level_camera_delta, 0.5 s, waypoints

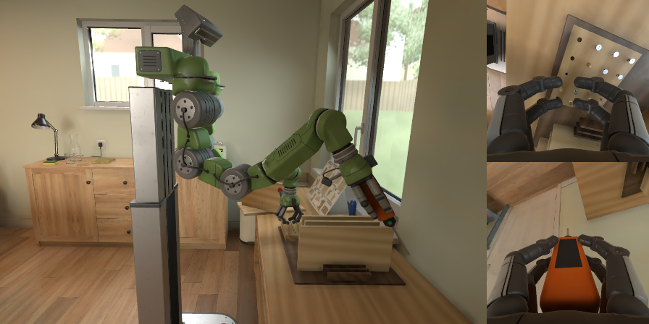R 349 256 672, 54 82 -20, 35 0 94, 28, tips 18 -21 144, 18 23 145, -18 27 146, -18 -24 145. L 226 560 1260, 1 100 -4, 95 1 32, 15, tips 19 15 130, 18 -16 130, -18 -16 130, -18 16 131. Base. Camera 1362, 0 20 98, 100 -1 0

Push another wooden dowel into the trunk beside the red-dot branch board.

R500499500500500500485t499535481i504450466m505448469r505549470 L485508497499506500501t500500500i500500500m500500500r500501500 B500500500
